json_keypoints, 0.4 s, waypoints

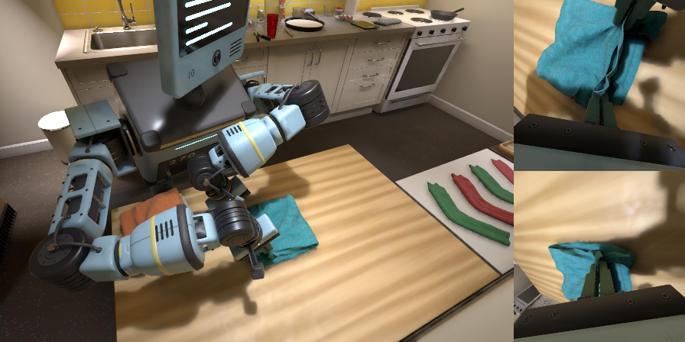R 525 -7 48, 0 47 -88, -16 -87 -46, 4. L 402 10 41, 25 43 -87, -4 -89 -46, 3. Base. Camera 781 -255 648, -58 45 -68, 59 81 4
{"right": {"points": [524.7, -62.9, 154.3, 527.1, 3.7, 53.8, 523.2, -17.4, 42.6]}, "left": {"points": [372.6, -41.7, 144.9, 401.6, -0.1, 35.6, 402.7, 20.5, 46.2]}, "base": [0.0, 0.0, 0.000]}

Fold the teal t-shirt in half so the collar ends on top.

{"right": {"points": [521.8, -78.9, 144.5, 525.9, -5.2, 49.4, 522.6, -21.7, 38.6]}, "left": {"points": [371.3, -57.2, 135.3, 401.1, -7.1, 29.6, 401.7, 14.9, 43.4]}}
